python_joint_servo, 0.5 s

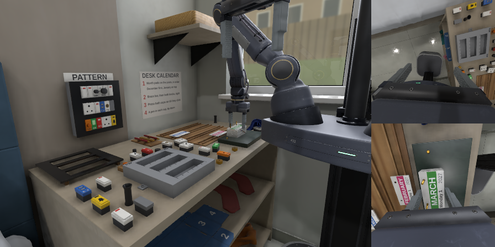R joints 59 24 -51 130 62 27 2, 1 -472 851, 0 0 -100, -32 95 0, 58. L joints -42 36 -5 73 -13 84 41, 445 -34 1147, 0 0 -100, 0 -100 0, 110. Torso joints 553. Base. Camera 777 249 1093, -53 -82 -21, -84 54 -3
right.servo_j([1.029, 0.425, -0.897, 2.264, 1.089, 0.475, 0.034])
right.gripper.move(0.058)
left.servo_j([-0.736, 0.633, -0.089, 1.274, -0.224, 1.459, 0.709])
left.gripper.move(0.110)
torso.move(0.553)
base.move(0.000, 0.000, 0.000)

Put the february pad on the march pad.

right.servo_j([0.976, 0.395, -0.952, 2.265, 1.019, 0.490, 0.099])
right.gripper.move(0.072)
